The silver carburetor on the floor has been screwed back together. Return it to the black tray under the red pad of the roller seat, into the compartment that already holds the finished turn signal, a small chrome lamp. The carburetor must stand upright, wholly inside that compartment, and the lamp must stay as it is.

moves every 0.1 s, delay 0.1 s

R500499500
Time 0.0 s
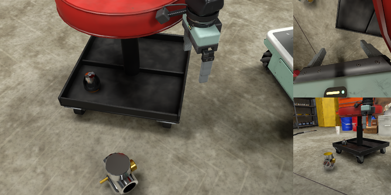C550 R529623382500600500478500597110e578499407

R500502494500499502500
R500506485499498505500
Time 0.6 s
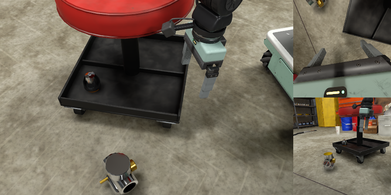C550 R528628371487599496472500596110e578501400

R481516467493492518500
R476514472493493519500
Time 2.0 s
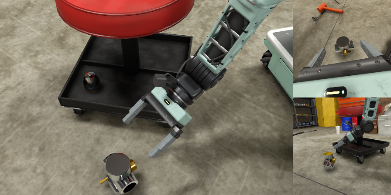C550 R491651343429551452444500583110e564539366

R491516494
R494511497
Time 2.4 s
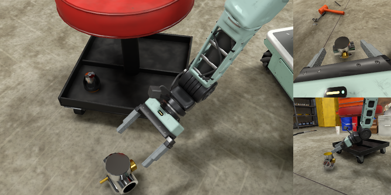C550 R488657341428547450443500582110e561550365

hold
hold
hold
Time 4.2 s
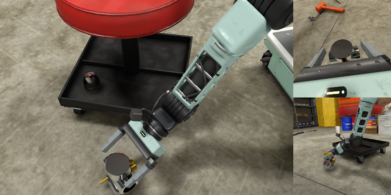C550 R477668333428547450443500582110e558564364

hold
R500499500500500501460
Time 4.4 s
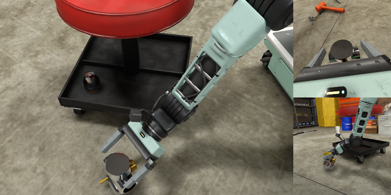C550 R476668333427547450443500582110e558564364

R501499500500500500460
R501499500500500500460
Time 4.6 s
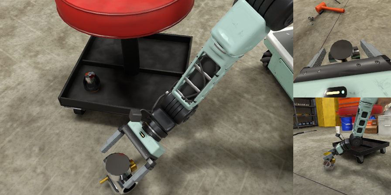C550 R476668333427547450443500582110e558565364

hold
hold
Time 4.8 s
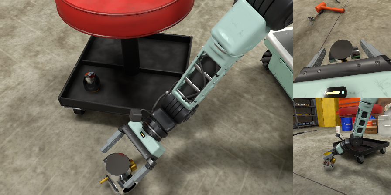C550 R477668333427547450443500582107e558564364

R500499500500500500460
R500499500500500500460
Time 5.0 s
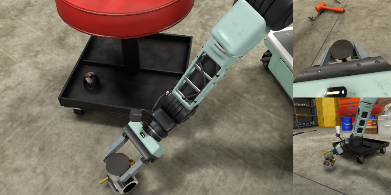C550 R477668333427547450443500582059e558564364

R500499500500500500490
R500495500500500500490
R500489500500500500490
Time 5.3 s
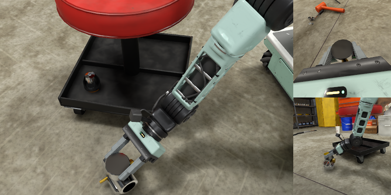C550 R477668333427547450443500582060e558565364

R499479499
R499469499
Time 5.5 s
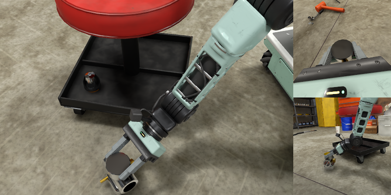C550 R477668333428548450443500582060e558563364

R500467500
R500471500
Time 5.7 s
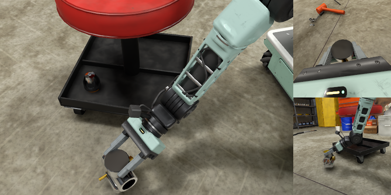C550 R477662333428548450443500582060e558559364

R500479500
R500489500
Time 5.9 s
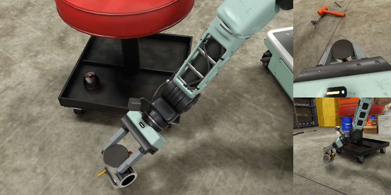C550 R477657333428548450443500582060e559553365

hold
hold
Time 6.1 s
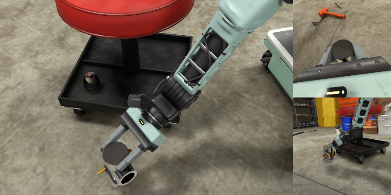C550 R477655333428547450443500582060e560552365

hold
hold
R505491505500502501500
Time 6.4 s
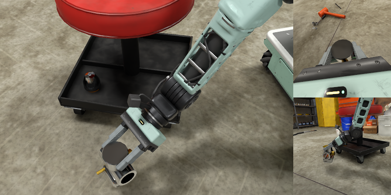C550 R476655333428547450443500582060e560552365

R510483512500504501500
R517474521499507501500e514472496
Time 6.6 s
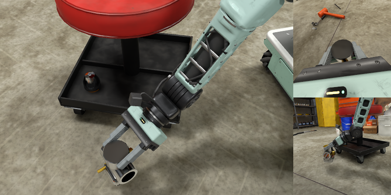C550 R478653334427547451445500583060e560551365

R521469528499509500500e518467496
R527465533500512500500e522462497
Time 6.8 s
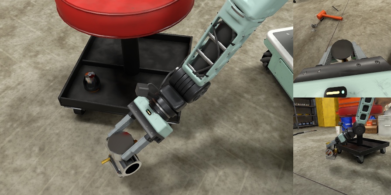C550 R481648339424547455449500586060e562546364

R529463535500513501500e524460499
R532465539500515501500
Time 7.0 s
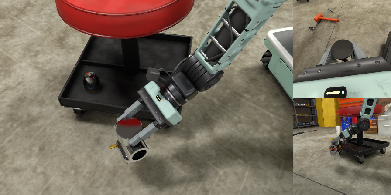C550 R487641346421547462456500590060e567538364

R532469542500515501500
R532477547500516500500
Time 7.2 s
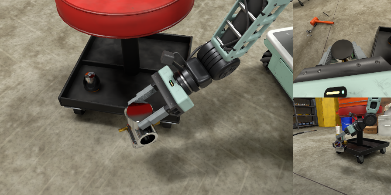C550 R493635353417547470466500594060e572530364

R530484551499516500500
R525493555499515500500
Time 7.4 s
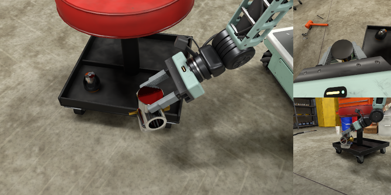C550 R499631363414547479476500597060e576524364

R517499557500514501500
R507505557500512501500
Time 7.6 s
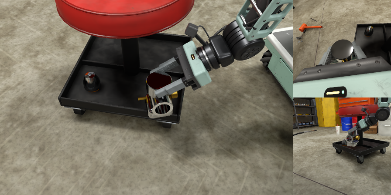C550 R504630374413547487486501599060e577521366

R499509553500509501500e479514510
R492514543500506500500
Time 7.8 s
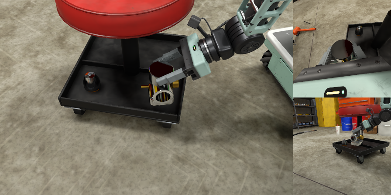C550 R505632385412547494494501600060e575522368

R489517531500504500500
R488518520
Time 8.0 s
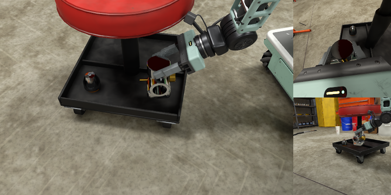C550 R503635393412547497497500600060e570526370

R491519512
R494516506
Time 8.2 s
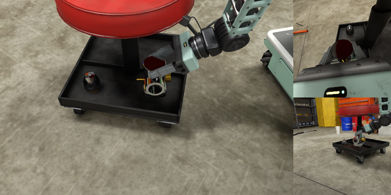C550 R500639397412547498498501600060e565531371

R497513502
R499511501
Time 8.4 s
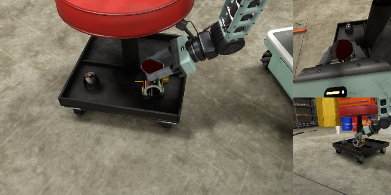C550 R499643398412547498498501600060e563535372

R500509500
R500507500
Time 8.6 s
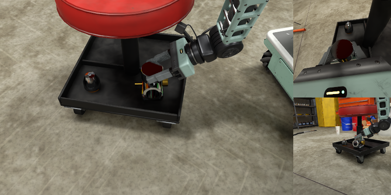C550 R499646398412547498498500600060e561538371

R500505500
R501502500
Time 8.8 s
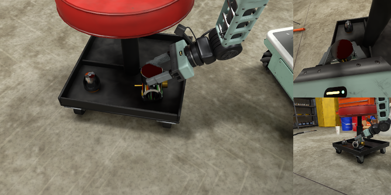C550 R499648398412547498498500600060e560539371

hold
R501500500500501500500
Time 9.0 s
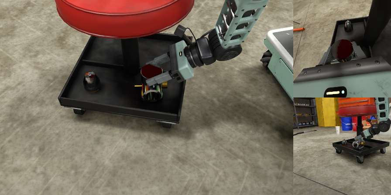C550 R498648398412547498498500600060e560540371

hold
hold
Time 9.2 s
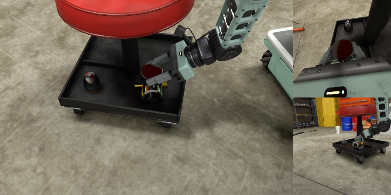C550 R498648398412547499499500600060e560540371

hold
R500501499500500500536
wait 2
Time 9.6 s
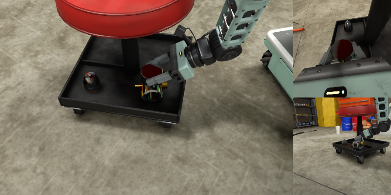C550 R499648398412547499499500600060e560540371

hold
hold
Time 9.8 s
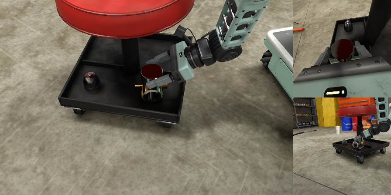C550 R499648398412547499499500600093e560540371

hold
R504497501
